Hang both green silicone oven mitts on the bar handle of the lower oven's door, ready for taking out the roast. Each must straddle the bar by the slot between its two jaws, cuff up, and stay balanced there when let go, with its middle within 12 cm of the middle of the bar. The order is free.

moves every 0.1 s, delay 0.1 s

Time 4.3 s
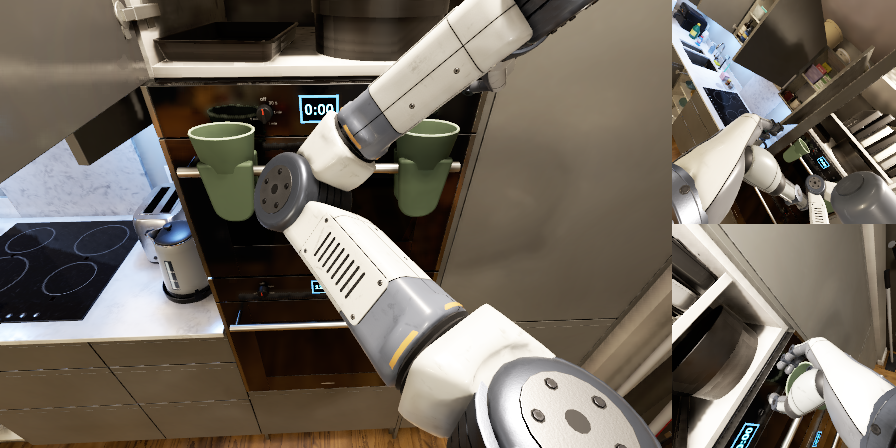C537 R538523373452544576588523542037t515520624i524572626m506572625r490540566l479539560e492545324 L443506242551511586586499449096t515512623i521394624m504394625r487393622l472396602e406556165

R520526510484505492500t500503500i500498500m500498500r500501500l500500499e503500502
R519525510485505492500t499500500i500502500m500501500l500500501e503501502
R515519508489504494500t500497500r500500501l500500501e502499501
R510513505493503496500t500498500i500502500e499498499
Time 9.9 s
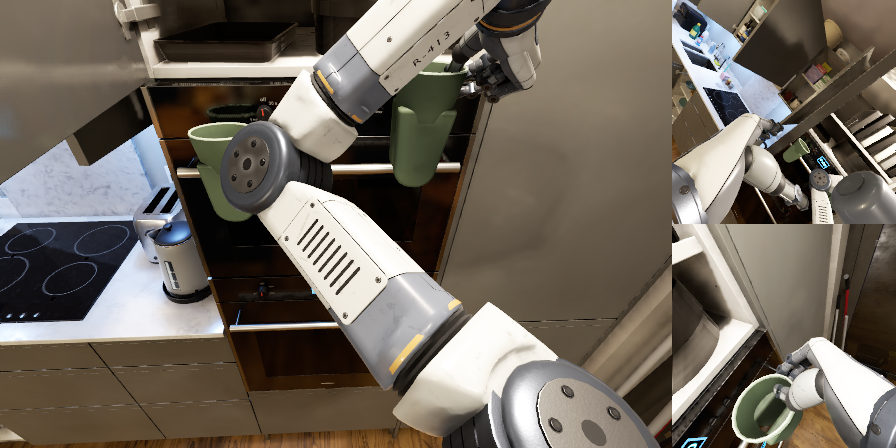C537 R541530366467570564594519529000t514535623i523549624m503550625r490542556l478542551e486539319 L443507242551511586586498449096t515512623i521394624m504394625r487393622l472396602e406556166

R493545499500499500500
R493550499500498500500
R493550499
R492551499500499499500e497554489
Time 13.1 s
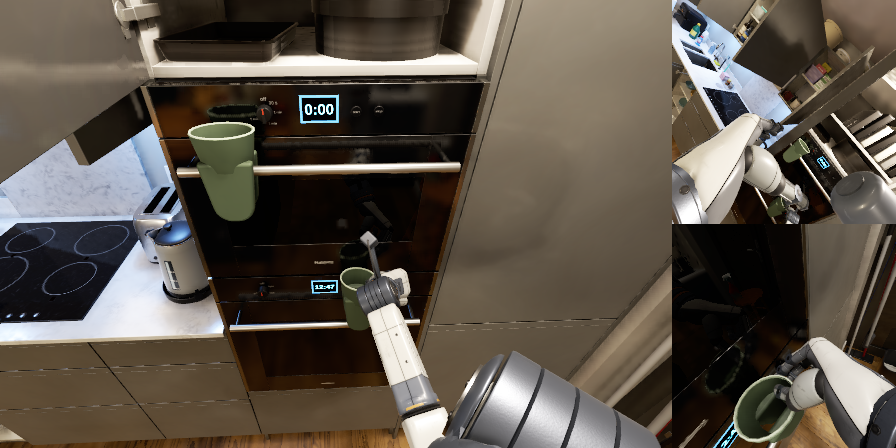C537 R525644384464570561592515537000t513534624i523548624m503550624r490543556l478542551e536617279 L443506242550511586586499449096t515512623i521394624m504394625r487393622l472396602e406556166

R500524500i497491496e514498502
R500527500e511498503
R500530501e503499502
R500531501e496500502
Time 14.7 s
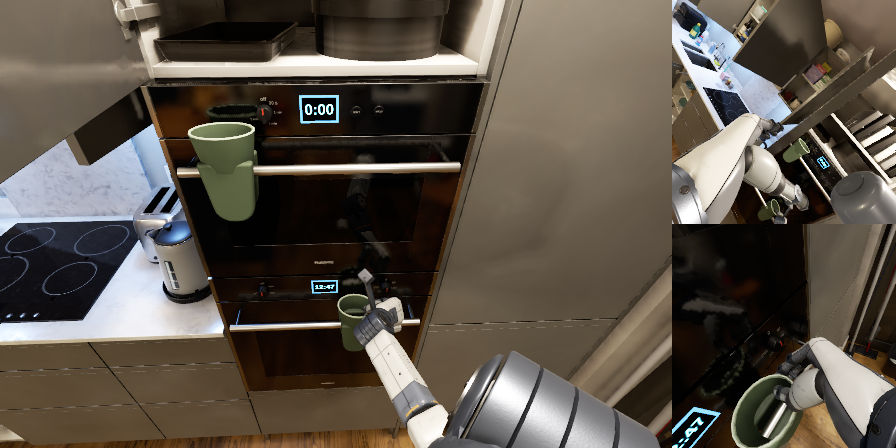C537 R525667385464570561592515537003t513533624i523550624m504552625r490543556l478542551e537617281 L443506242551511586586499449096t515512623i521394624m504394625r487393622l472396602e406556166

Rt501494500i501513501m500511500r500498504l501499504
Rt501497500i500511501m501509500r500499503l500499503
Rt501501501i500508501m502507501r500498507l501498506
R500498500t501497501i500508501m502508501r500500504l500500503
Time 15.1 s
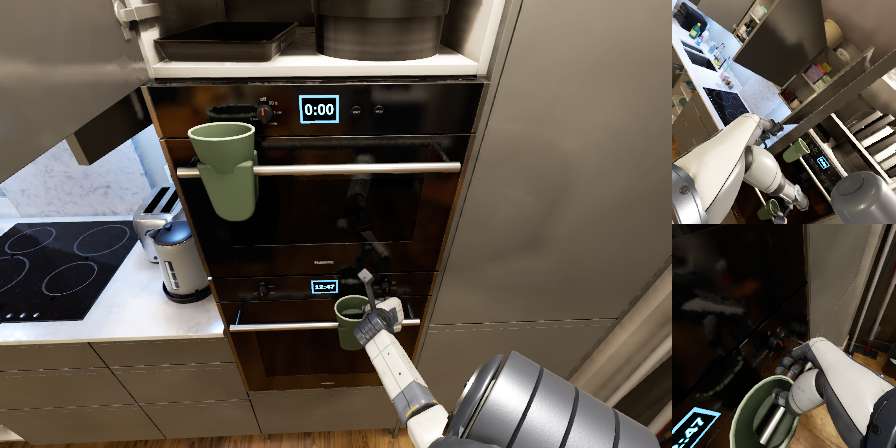C537 R525667385464570561592515537019t514528624i524562625m504562625r490542559l478541554e537617281 L443506242550511586586499449096t515512623i521394624m504394625r487393622l472396602e406556166

R501491500t501494501i500509501m502509501r500500504l500500503
R502482500500501500500m501507500r500500502l500500502
R500472497r500500502
R494467491500502501500e505501493
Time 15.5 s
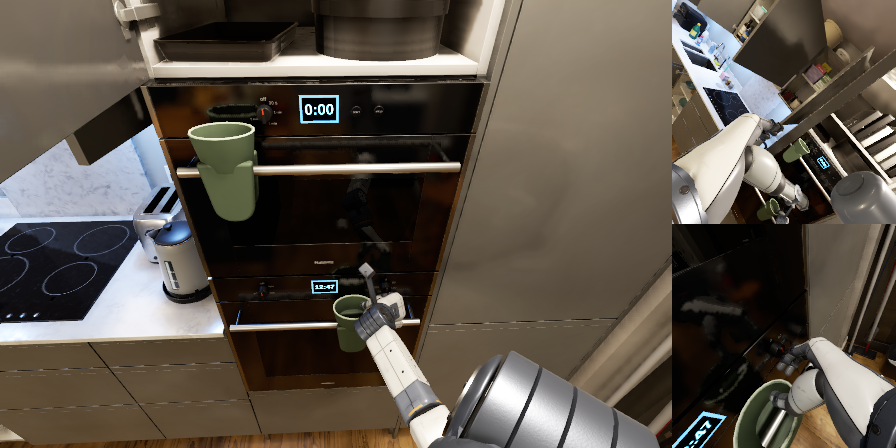C537 R525661384464570562592515536033t515523625i523571626m506571626r490541564l478540558e538617281 L443506242550511586586499449096t515512623i521394624m504394625r487393622l472396602e406556166

R486463484r500500501l501500501e509500493
R480461479499502500500r500499501e506500494
R477459476499502500500e505499498
R475459476500502501500l500499501e499500500
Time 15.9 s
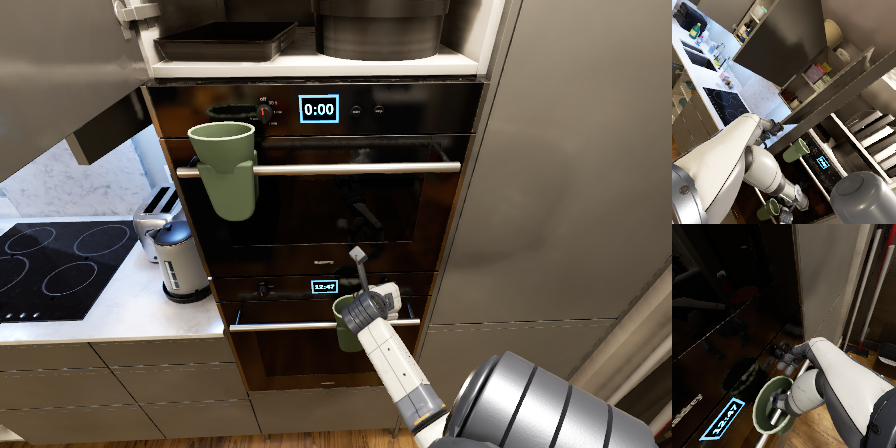C537 R519645377466571562593515534034t515522625i523571626m506571625r490541565l479540559e541617278 L443506242551511586586499449096t515512623i521394624m504394625r487393622l472396602e406556166

R475459477500502501500e492501502
R475458478499502500500e488501508
R475457481499502500500e482500513
R475456483e476499517
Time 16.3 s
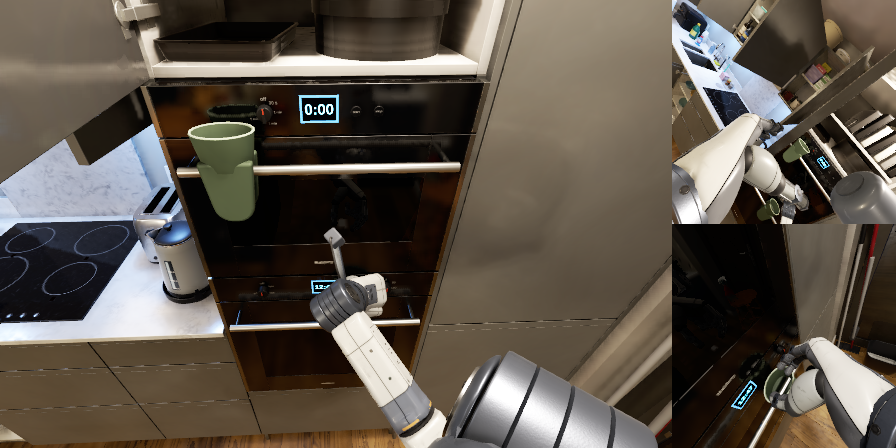C537 R507624366468571563594516530034t515522625i523571626m506571625r490540566l478539560e536617280 L443506242550511586586499449096t515512623i521394624m504394625r487393622l472396602e406556166

R474455486500502500500e470497521
R474454488500502500500e465494526
R474453491499502501500e455491523
R475453493499502501500e437487510
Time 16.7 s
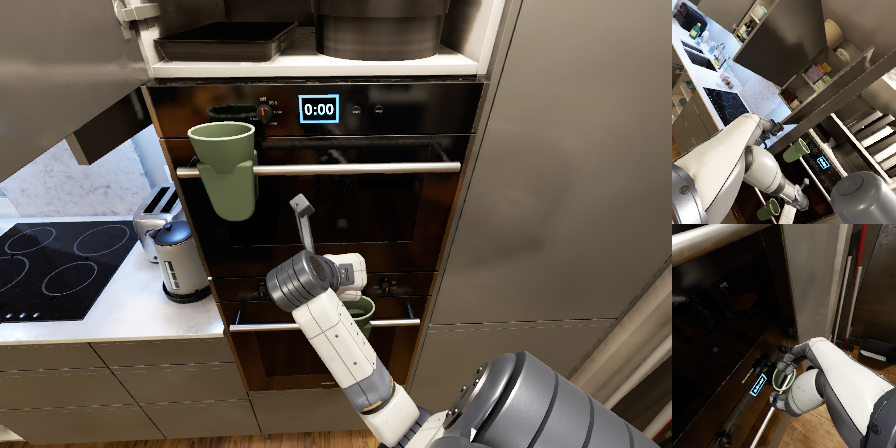C537 R497607361469571563595517528034t515522625i523571626m506571625r490540566l478539560e526616287 L443506242550511586586499449096t515512623i521394624m504394625r487393622l472396602e407556165

R474452496500502500500e427480500
R474452497500502500500e430472499
R475452498500502500500e439466502
R476452499500502500500e448462503
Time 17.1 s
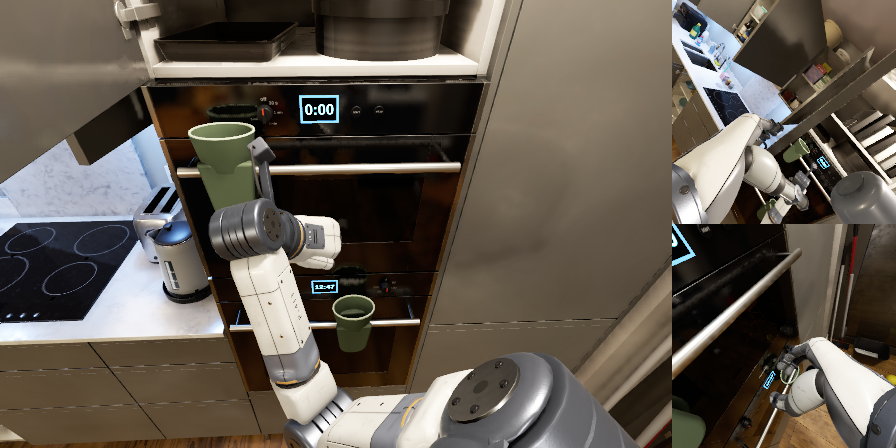C537 R486587359470572563595518525034t515522625i523571626m506571625r490540566l478539560e498607290 L443506242550511586586498449096t515512623i521394624m504394625r487393622l472396602e407556166

R476452499500502500500e455458502
R476452498500502500500e461456501
R476453498500502500500e467455501
R475452500500502500500e472453501
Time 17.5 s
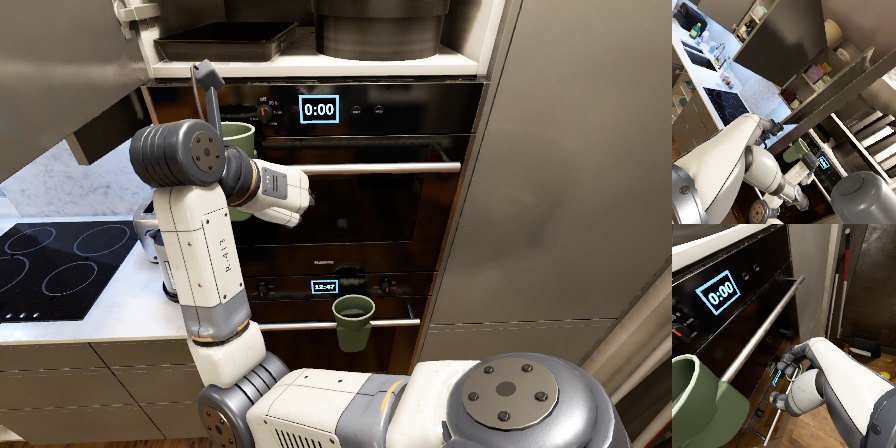C537 R474563358472573563596518521034t515522625i523571626m506571625r490540566l478539560e474584291 L443506242550511586586498449096t515512623i521394624m504394625r487393622l472396602e407556165

R477454507500502501500e480452505
R479456514501502501500e488453511
R484464523501502500500e496458517
R489473529500502500500e504464524
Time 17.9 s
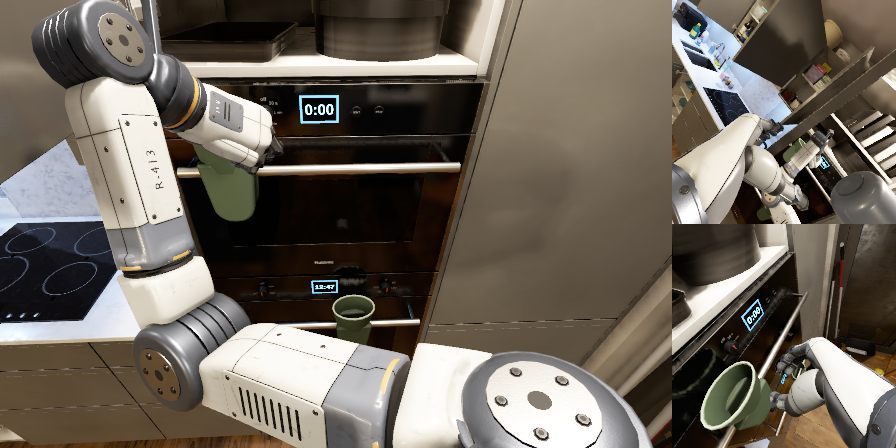C537 R466546362474573564597518518034t515522625i523571626m506571625r490540566l478539560e468568294 L443506242550511586586499449096t515512623i521394624m504394625r487393622l472396602e406556166

R494483526500501501500e507475521
R498491518e506486514
R499496509e503494506
Re501499502
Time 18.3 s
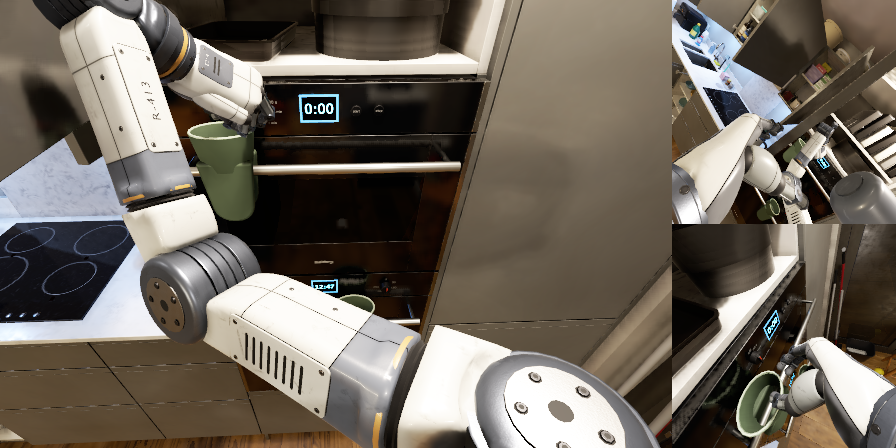C537 R464539372475573564597519517034t515522625i523571626m506571625r490540566l478539560e470555302 L443506242551511586586499449096t515512623i521394624m504394625r487393622l472396602e406556165

hold
hold
R502505507500501500500e504503506
R504510513e508507511
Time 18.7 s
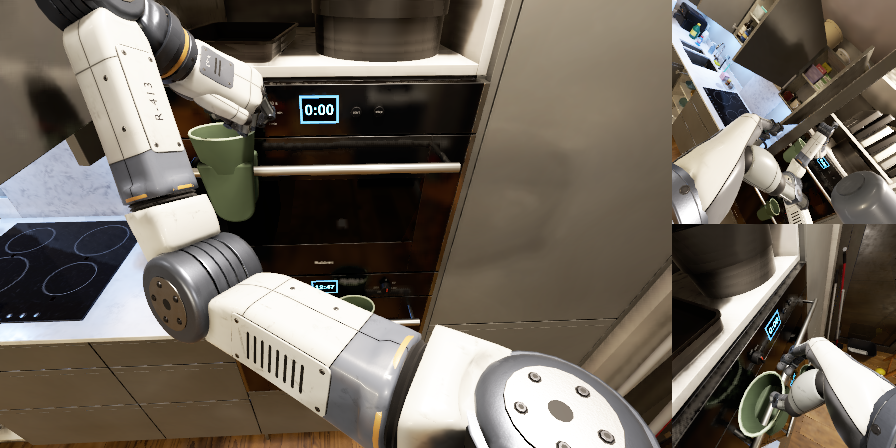C537 R464540373475573564597519516034t515522625i523571626m506571625r490540566l478539560e471556304 L443507242550511586586499449096t515512623i521394624m504394625r487393622l472396602e406556166

R505515516e510510514
R505519517t500505500i500495500m500495500e509512512
R503521512t500508498i500496499m500497499l501500499e509516509
R501520506t500504500i500496500m500496500l501500500e509517507
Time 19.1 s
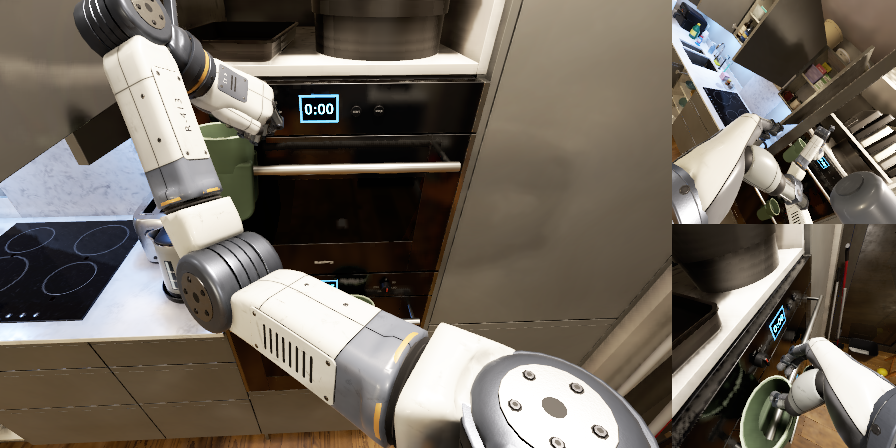C537 R466547379475573564597519516029t515524625i523569626m506569625r490540566l478539560e474560307 L443506242551511586586498449096t515512623i521394624m504394625r487393622l472396602e406556165

R500518503t500507498i500496499m500497499l500500499e507515505
R500514502t500498500i500501500m500501500l500500501e505512502
R500508501t500499500i501500500m500500501
R500502500i500501501m500500501
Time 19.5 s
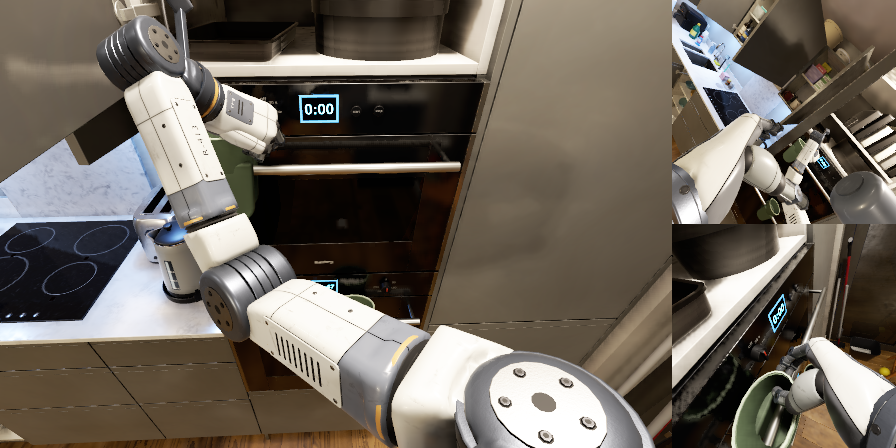C537 R466554380475573564597519516024t515528624i524567625m506567625r490540566l479539560e477567310 L443506242551511586586499449096t515512623i521394624m504394625r487393622l472396602e406556166

hold
Rt500504501i500495500m500494500
Ri500493500
Rt500505500i500493499m500494499
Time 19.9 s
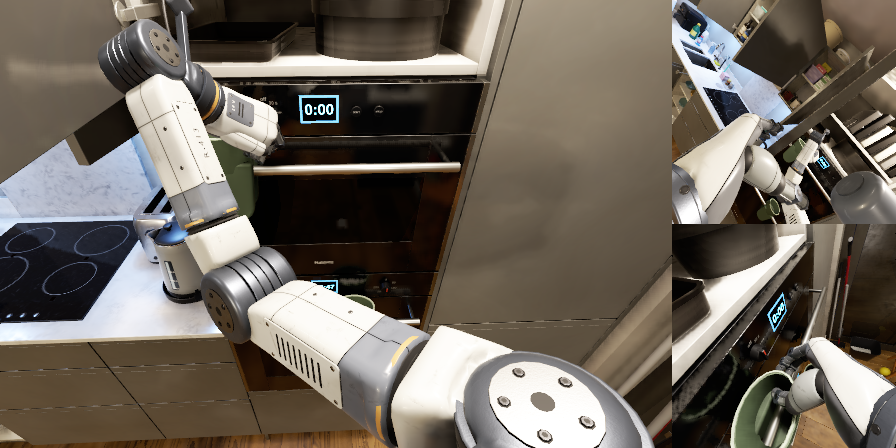C537 R466554380475573564597519516020t515529625i524564626m506564626r490540566l479539560e477567310 L443506242550511586586499449096t515512623i521394624m504394625r487393622l472396602e406556166

Rt500506500i500494500m500494500
Rt500506500i500494500m500495500
Rt500505500i500495500m500495500
Rt500506500i500494500m500500499
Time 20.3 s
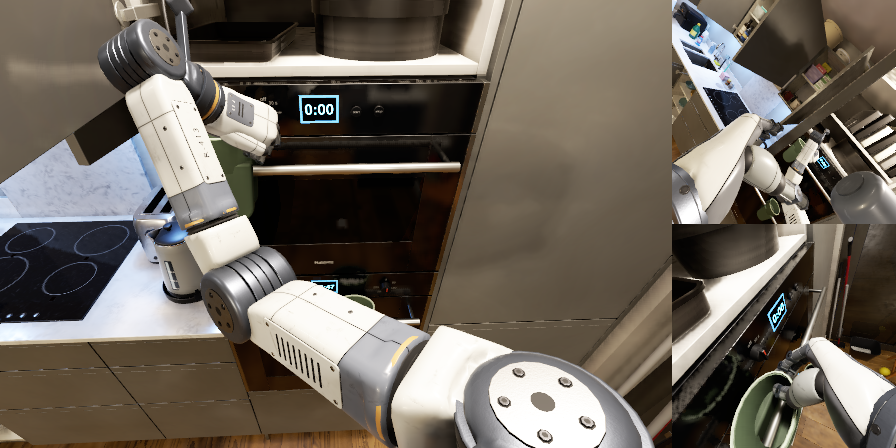C537 R466554380475573564597519516005t515536625i524555626m506557626r490540566l479539560e477567310 L443506242550511586586499449096t515512623i521394624m504394625r487393622l472396602e406556166

Rt500503499m500499499
Rt501509497i499496498m500495498r500500499l500500499
Rt502516493i498493496m499490496r500500497l501500497
R500499500t502522491i497490495m499489495
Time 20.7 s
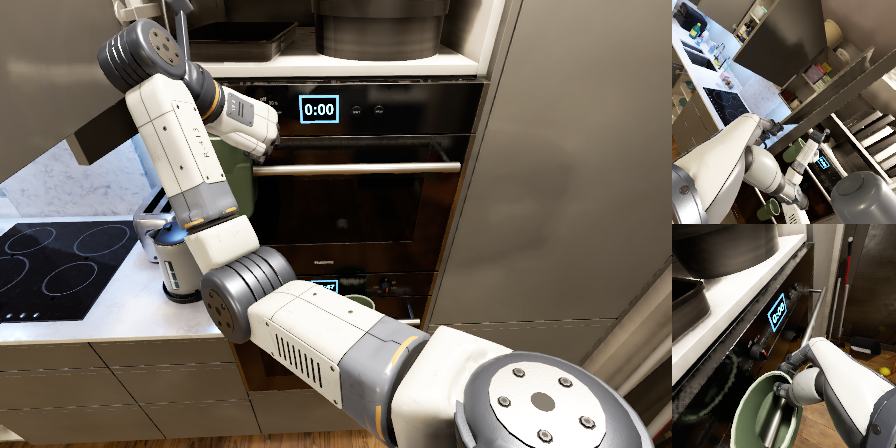C537 R466554380475573564597519516001t515538624i524553625m506556625r490540565l479539559e477567310 L443506242550511586586499449096t515512623i521394624m504394625r487393622l472396602e406556166

R501492500r500500497l501501497
R503482499m500490495r500500497l501500497e496486500
R505471498e494476500
R504464498t503519492r500500497l500500498e494468500
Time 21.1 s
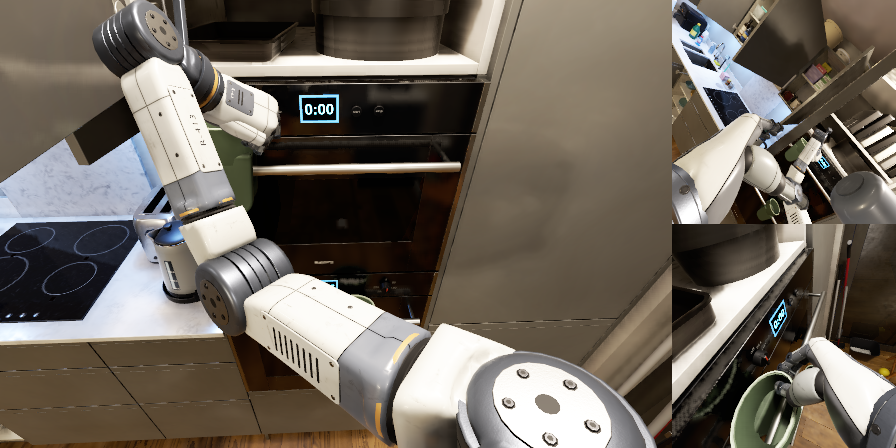C537 R467549380475573564597519516000t514539624i524553625m506556625r490540561l479539556e477564310 L443506242550511586586498449096t515512623i521394624m504394625r487393622l472396602e406556165

R504461498e495464500
R503463499r500501497l500500498
R502470499
R501476500r500501498l500501498
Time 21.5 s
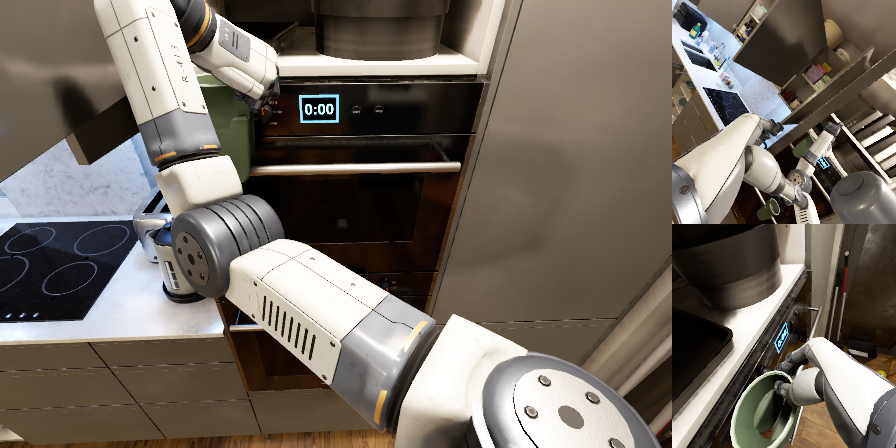C537 R468531379475573564597519516000t515540624i524553625m507555625r490540558l479539553e475546310 L443506242551511586586499449096t515512623i521394624m504394625r487393622l472396602e407556166

R501481500
R502483497e500484497
R505488487m499489495r500501499l500501499e492494489
R509493477e486505482
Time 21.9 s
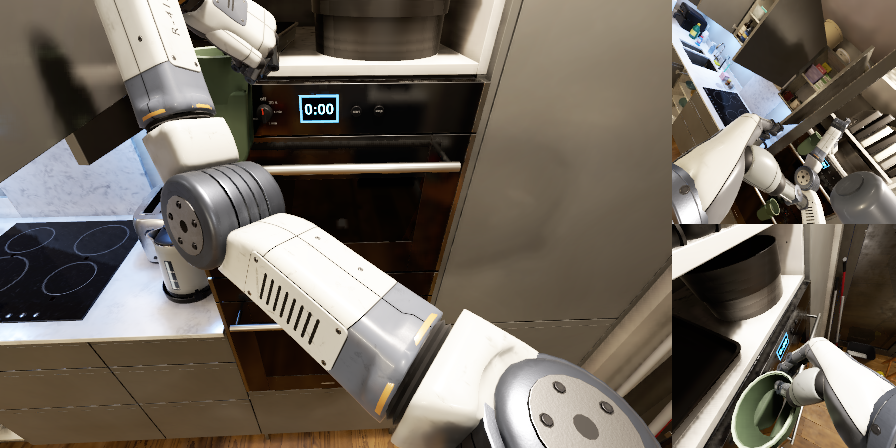C537 R469524377475573564597519516000t515540624i524553625m507555625r490541557l478540552e475540308 L443506242550511586586499449096t515512623i521394624m504394625r487393622l472396602e406556165

R513497471e484510479
R514499470t503519492r499502499l500501499e486510480
R511501476e490507485
R508501484e493503489
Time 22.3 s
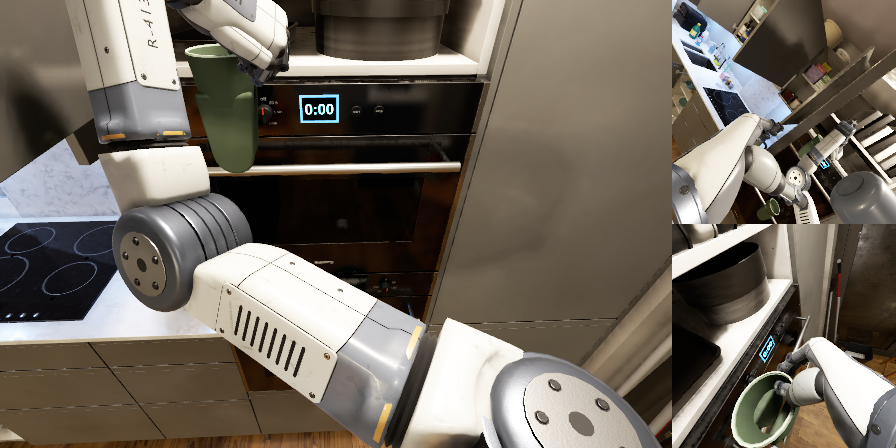C537 R474523366475572564597519517000t515540624i524552625m507555625r490543556l478542551e470543301 L443506242551511586586499449096t515512623i521394624m504394625r487393622l472396602e407556166

R504501492
hold
hold
hold
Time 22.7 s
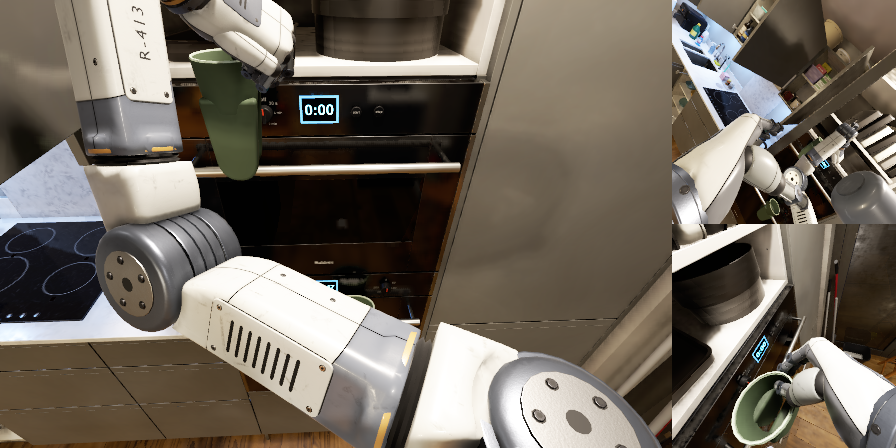C537 R475524363475573564597519516000t515540624i524552625m507555625r490543555l478542550e468545298 L443507242550511586586499449096t515512623i521394624m504394625r487393622l472396602e406556166

R501508500
R502518499e499518501
R502528499499500500500e501529502
R503536500e502536501
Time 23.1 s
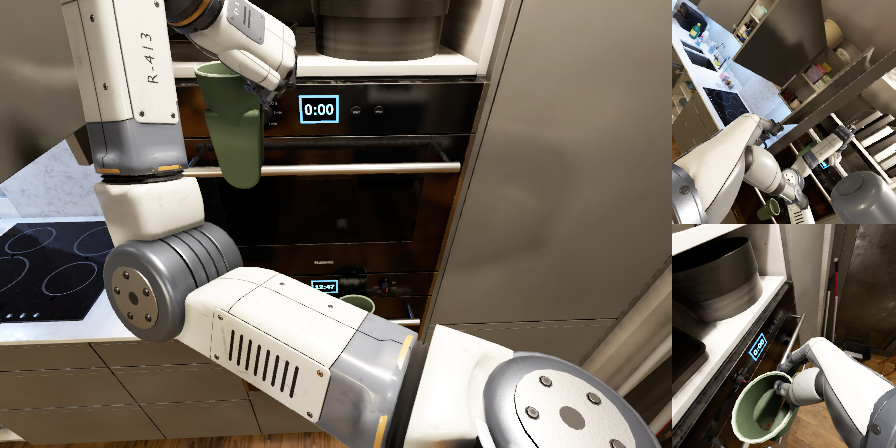C537 R476528363475573564597519516000t515540624i524552625m507555625r490543555l478542550e468549298 L443506242551511586586499449096t515512623i521394624m504394625r487393622l472396602e406556166

R504545499500499500500e504545498
R504550499e507548496
R504550499499499500500e511547495
R504550500e515546495
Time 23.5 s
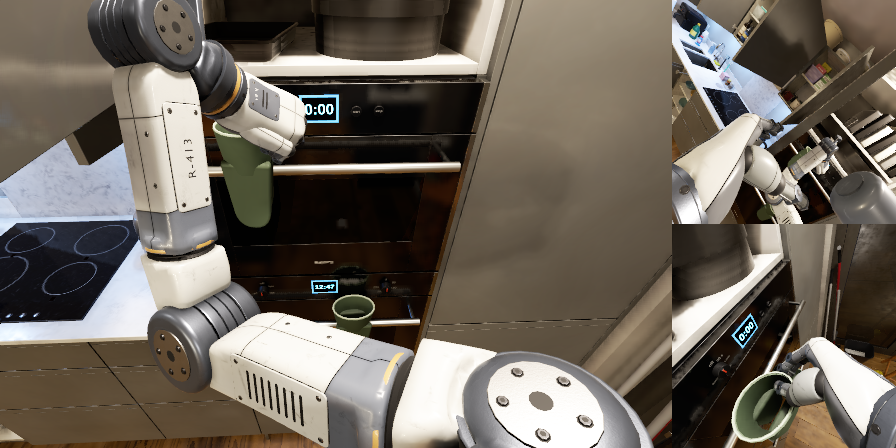C537 R477548363474573564597519517000t515540624i524552625m507555625r490543555l478542550e469567297 L443506242551511586586499449096t515512623i521394624m504394625r487393622l472396602e407556165

R504552501e520546495
R504551503499499499500e524544496
R504551504e529542497
R504551506e533539497
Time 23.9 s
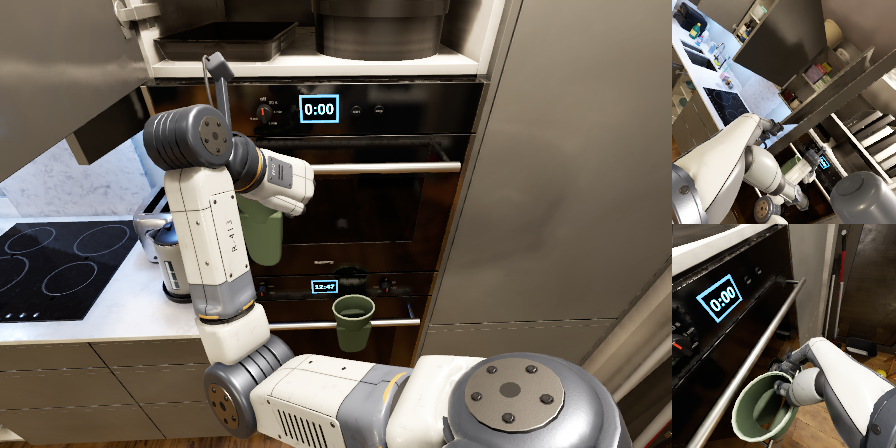C537 R479571363474573563597518518000t515540624i524552625m507555625r490543555l478542550e478587295 L443506242551511586586498449096t515512623i521394624m504394625r487393622l472396602e407556165

R504551508500499500500e536534498
R504551509e539531500
R504550511499499500500e534525498
R504550513499499500500e526520492
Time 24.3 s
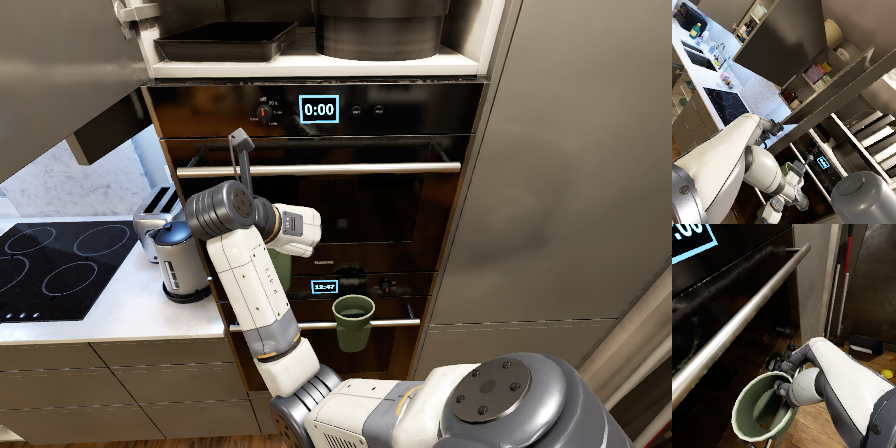C537 R481596368474574563597517519000t515540624i523552625m507555625r490543555l478542550e497605294 L443506242551511586586499449096t515512623i521394624m504394625r487393622l472396602e406556165

R503548514e519515488
R503548515500499500500
R503548515
R503546515500499500500e521507502
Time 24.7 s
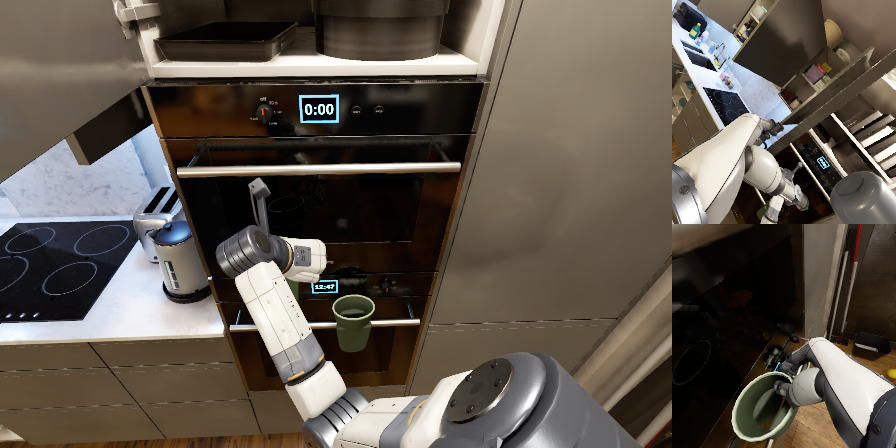C537 R483615374474574562596517520000t515540624i523552625m507555625r490543555l478542550e503609290 L443506242550511586586499449096t515512623i521394624m504394625r487393622l472396602e407556166

R502540514e526504511
R503534512e524502514
R502524508499499500500e518500512
R501516505e513499509
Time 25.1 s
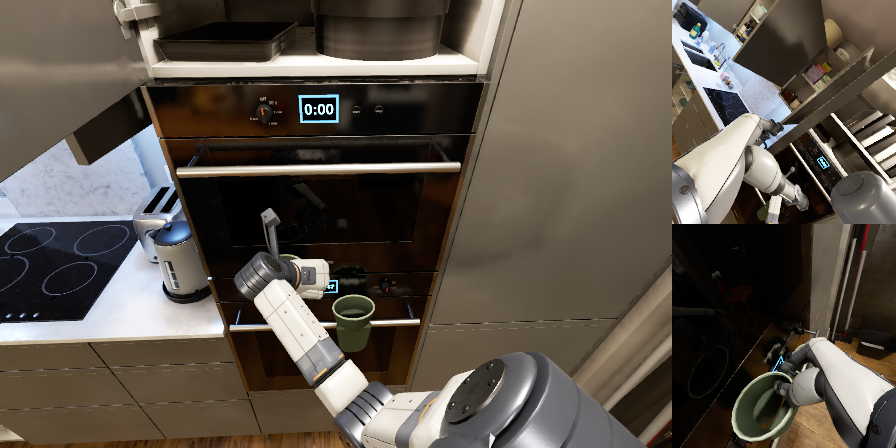C537 R484632379473574562596517521000t515540624i523552625m507555625r490543555l478542550e514611294 L443506242550511586586498449096t515512623i521394624m504394625r487393622l472396602e406556165

R500507502e507499505
Rt504519492i498492496m498489494
hold
hold
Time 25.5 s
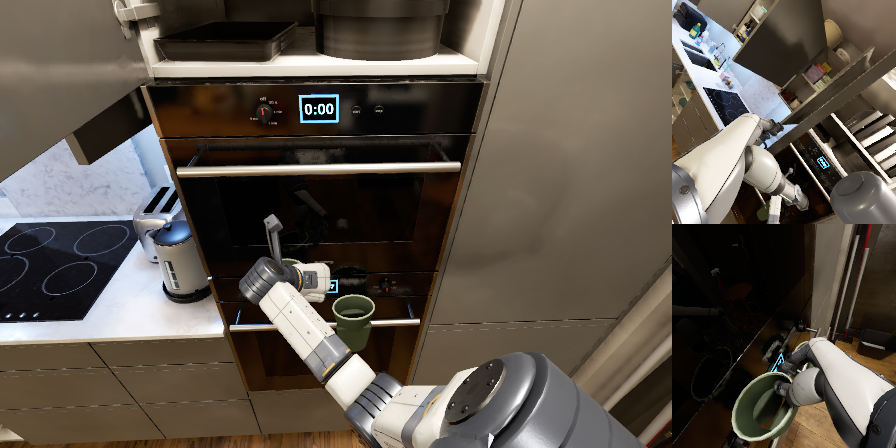C537 R484634380473574561596517521000t516540624i524552625m506555625r490543555l478542550e516611296 L443506242551511586586499449096t515512623i521394624m504394625r487393622l472396602e407556165

R500506500
R500512501e505500502
R500516500e508499504
R501517500e506500502
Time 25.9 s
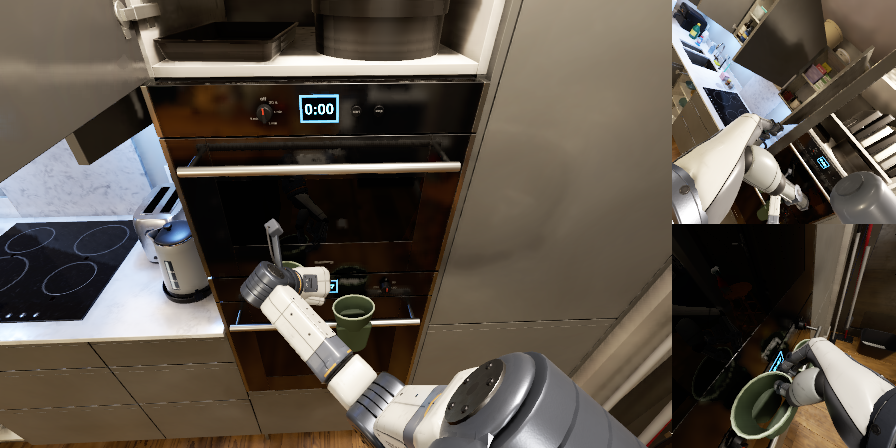C537 R484639380473574562596517521000t516540624i524552625m506554625r490543555l478542550e518611297 L443506242550511586586499449096t515512623i521394624m504394625r487393622l472396602e407556166

R500518500e503501499
R500518500
R500519500
R500523500
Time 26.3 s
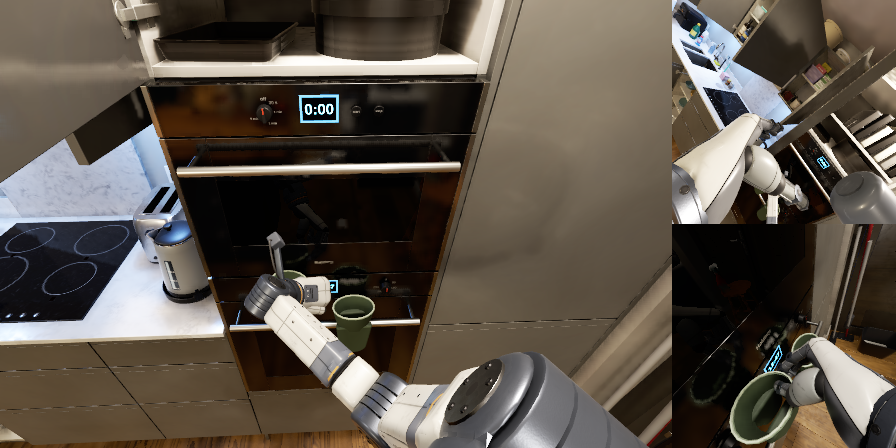C537 R484647380473574561596517521000t516540624i524552625m506555625r490543555l478542550e518612296 L443506242550511586586499449096t515512623i521394624m504394625r487393622l472396602e407556166

R499527501
R499532502
R500532502
R500530501
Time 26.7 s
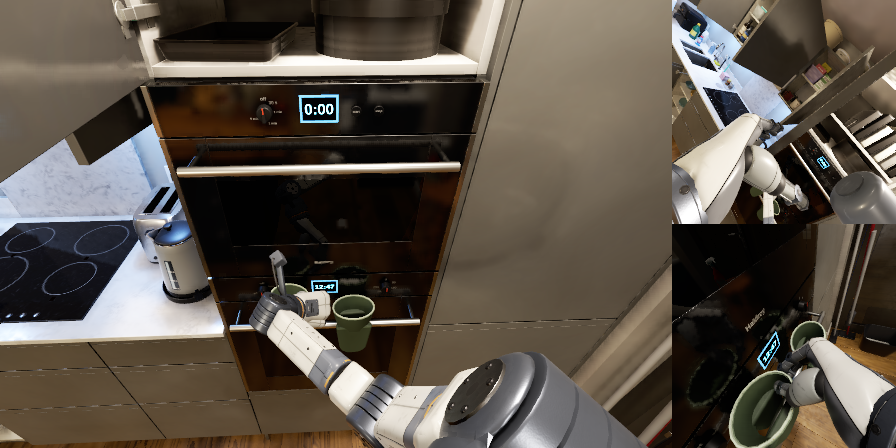C537 R484658381473574561596517521000t515539624i524553625m506555625r490543555l478542550e517611296 L443506242550511586586499449096t515512623i521394624m504394625r487393622l472396602e406556166

R500523501
R500515501
R500508500
hold
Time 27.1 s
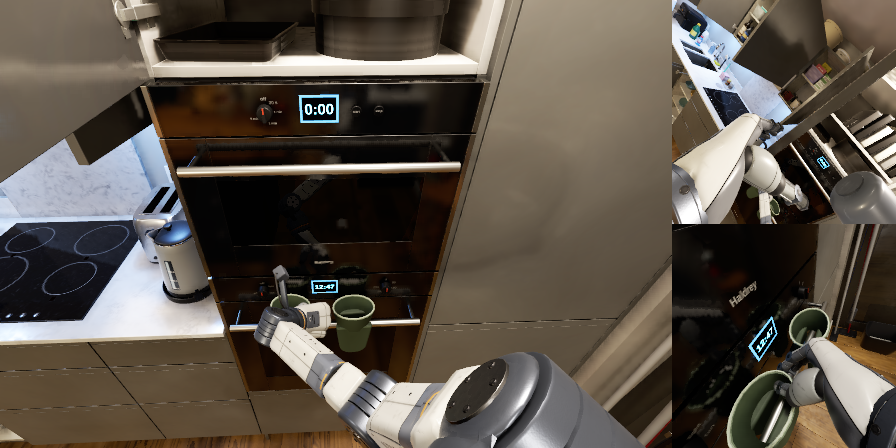C537 R484668381473574561596517521000t515539624i524553625m506555625r490543555l478542550e514610297 L443506242550511586586499449096t515512623i521394624m504394625r487393622l472396602e407556165

hold
Rt503519493m499490495
hold
hold
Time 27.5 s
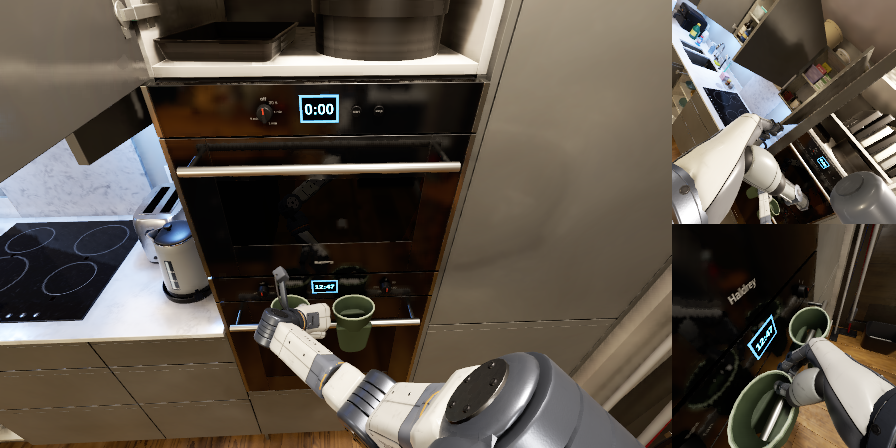C537 R484668381473574561596517521000t515539624i524553625m505555625r490543555l478542550e514610297 L443506242550511586586499449096t515512623i521394624m504394625r487393622l472396602e407556165

Rt501510497i499495499m500495498
Rt501500500i500499500m501500500
Rt500498500i500502500m500502500
Rt500496499i500504499m500504499
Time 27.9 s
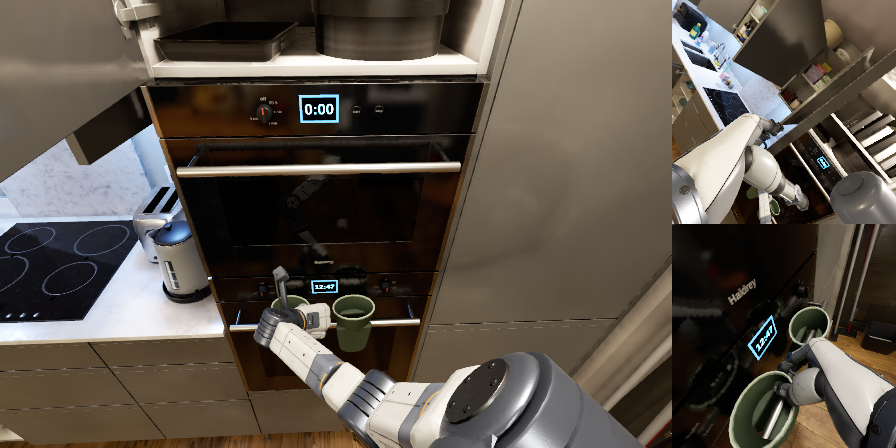C537 R484668381473574561596517521003t515537625i524554625m506556626r490543555l478542550e514610297 L443506242550511586586499449096t515512623i521394624m504394625r487393622l472396602e407556165

Rt500493499i501510500m500507499r500499502l500499501
Rt500492500i500508500r501496504l501498505
Rt500495501m500504501r500499505l501499504
Rr500499503l501499506
